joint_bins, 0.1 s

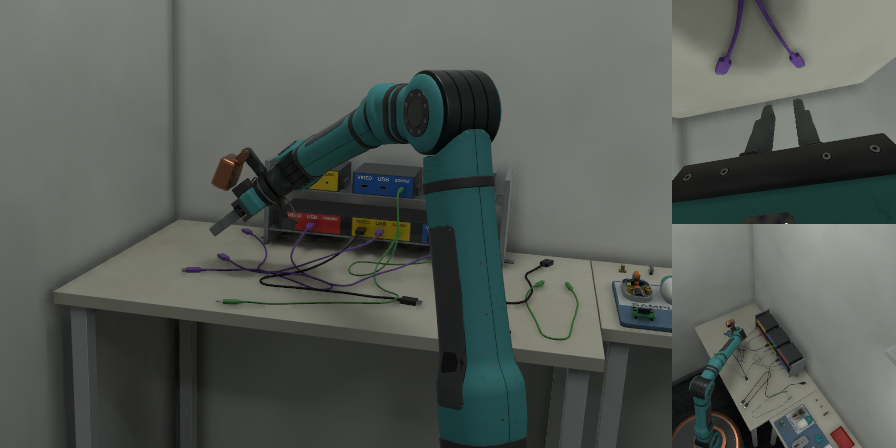R joints -39 12 102 56 48 -86, 593 599 92, -3 76 -65, -100 -4 0, 25. Camera -1082 0 565, 95 20 -25, 21 -98 4

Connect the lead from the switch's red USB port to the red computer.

127 132 125 128 137 119 57
